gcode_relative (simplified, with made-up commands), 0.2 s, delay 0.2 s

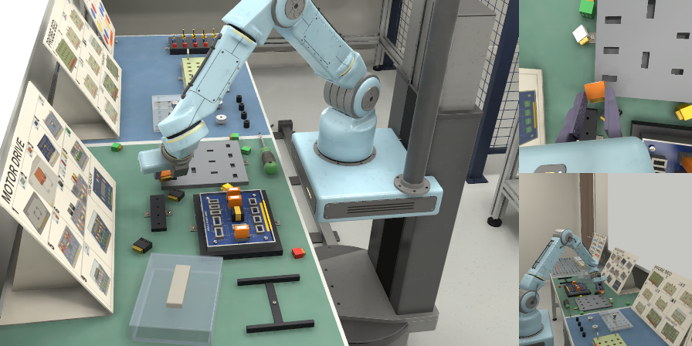R 527 196 47, 13 -51 -85, -97 -24 -1, 27. Base. Camera 562 1447 852, -16 -82 -54, -99 16 4

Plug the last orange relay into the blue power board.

G91 G1 X-11.4 Y-6.4 Z-3.7 A-0.1 B0.5 C-3.3 S0.0
